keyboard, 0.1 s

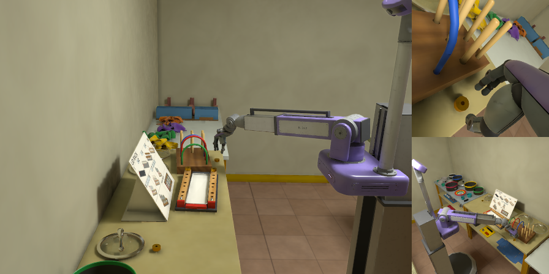R 94 744 2169, 0 100 0, -51 0 86, 43, tips 15 19 122, 24 76 123, 6 77 123, -9 31 79, -18 32 70. Base. Camera 1659, 1 29 96, 100 -2 0

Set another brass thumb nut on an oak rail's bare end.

> a4 f10 w2
